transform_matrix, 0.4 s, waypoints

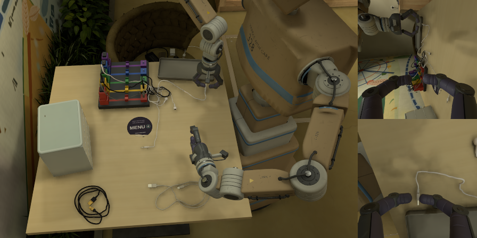R 254 -91 42, 0 0 -100, 87 -49 0, 12, tips 0 -17 130, 0 11 129. L 418 155 132, -9 -96 -26, 4 26 -97, 18, tips 0 18 130, 0 -17 130. Base. Camera 685 730 1124, -20 -53 -82, -94 34 1
right matrix: 0.486 0.874 0.003 0.254 0.874 -0.486 -0.001 -0.091 0.000 0.003 -1.000 0.042; gripper: 0.012; thumb: 0.000 -0.017 0.130; index: 0.000 0.011 0.129
left matrix: -0.995 0.036 -0.091 0.418 0.098 0.257 -0.962 0.155 -0.012 -0.966 -0.259 0.132; gripper: 0.018; thumb: 0.000 0.018 0.130; index: 0.000 -0.017 0.130
base: 0.000 0.000 0.000

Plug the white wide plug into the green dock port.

right matrix: 0.478 0.878 0.002 0.255 0.878 -0.478 -0.002 -0.092 -0.001 0.003 -1.000 0.022; gripper: 0.000; thumb: 0.000 -0.007 0.125; index: 0.000 0.000 0.123
left matrix: -0.995 0.037 -0.091 0.418 0.098 0.258 -0.961 0.155 -0.012 -0.966 -0.260 0.132; index: 0.000 -0.018 0.131
